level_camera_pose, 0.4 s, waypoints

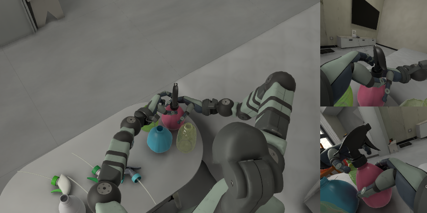R 59 1124 693, -84 25 -48, -50 -1 86, 73, tips 14 -8 104, 18 74 105, 4 80 105, -10 83 102. L 58 1062 689, 88 45 17, 11 16 -98, 50, tips 13 -7 104, 19 -68 105, 5 -71 105, -9 -34 53. Camera 1624, 1 84 54, 100 -1 0
R515781423416525452450499586073t500500500i500500500m500500500r500500500 L514765422588545517511516402050t500500500i500500500m500500500r500500500

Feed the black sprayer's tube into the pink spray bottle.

R515782423416526452450499586058t494538501i498476497m499487499r500494501 L514765423588545518511516402054t500501500i501494500m500499500r500501503
